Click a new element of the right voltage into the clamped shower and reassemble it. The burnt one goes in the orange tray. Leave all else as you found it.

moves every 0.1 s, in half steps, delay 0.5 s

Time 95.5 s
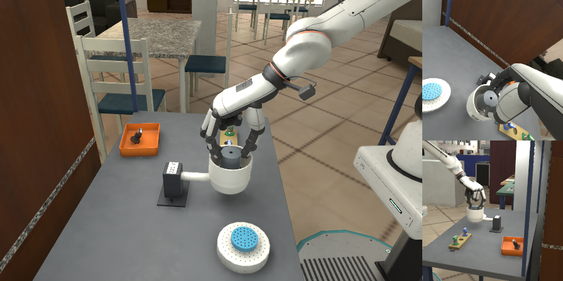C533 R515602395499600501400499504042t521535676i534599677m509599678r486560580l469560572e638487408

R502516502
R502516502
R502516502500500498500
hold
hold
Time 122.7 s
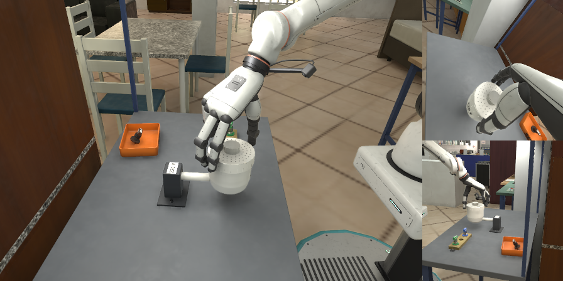C533 R514601394499600500426500433127t521493676i533641678m509641678r486557594l470556585e625489411

R502502502502440496500t500504500i500498500m500498500
R504500502502464496500t500510500i500492500m500492500
R504500502502484496500t500512500i500488500m500488500
Rt500503500i500489500m500489500
Rt500510502i500500501m500499501r500500499l500500499
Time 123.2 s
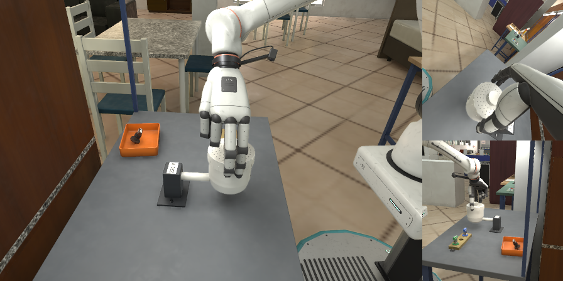C533 R514600394498600500511500401127t521493676i533641678m509641678r486557594l470556585e601499415

Rt500526502i500495502m500495500r500500496l500500496
Rt501543499i499487502m500488499
R504500500500502500500t502545497i499482501m500483498r500500496l501501496
R504500498500520500500t502545496i499480500m500481498r500500496l501501496
R504500496500544500500m500480498r500500496
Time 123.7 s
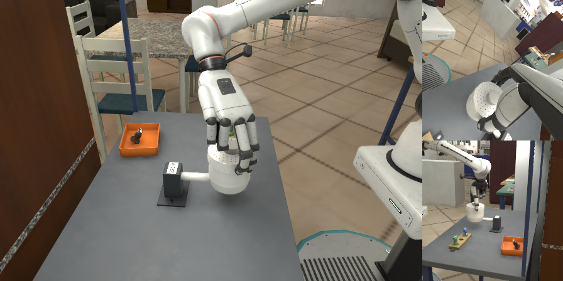C533 R514601394500600499541500409110t522499676i533630678m509631678r486557594l470556585e593504414

R504500496500568500500i498480500r500501496l500501497
R504500498500586500500r500501496l500501497
R504498498498596502500r499501496l500501497
R504498498500598504500
R504498498500594504500r499501497l500501497
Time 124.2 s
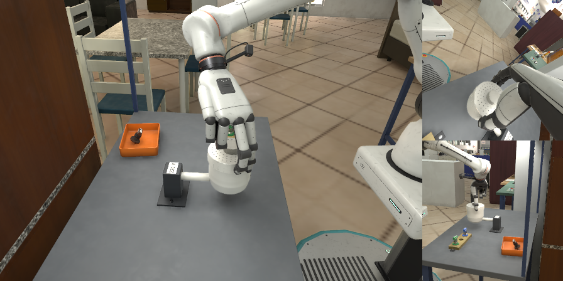C533 R514601395500600500538500408106t522503677i534631679m509631678r486557589l470556580e594503414

R504498498500588504500
R502498498500576502500
R502498496500564502500t503545496r500502499
R502498498502554502500
R502498498502546502500
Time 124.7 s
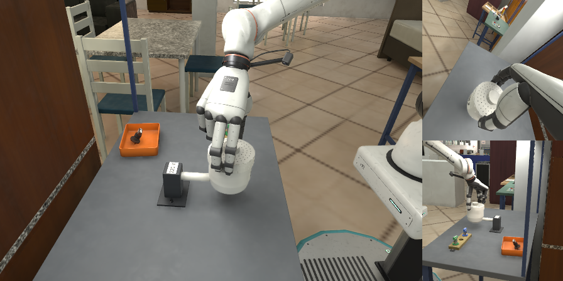C533 R514601395501600500460501409106t522503677i534630679m509630678r486558583l470558575e614493414

R500498498502540502500t504544496r500502499
R500498498502536502500
R500496498502534502500
R500496496500530502500
R500496496500528502500
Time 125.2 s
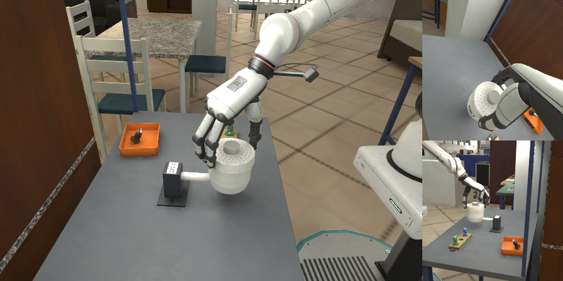C533 R515601395501600499411501454106t521503677i534631679m508631678r486560580l469559573e631488410

R500496498500528500500
R500496496500530500500
R500498496502532502500t506544496
R500498496502532502500
R500498496500536500500
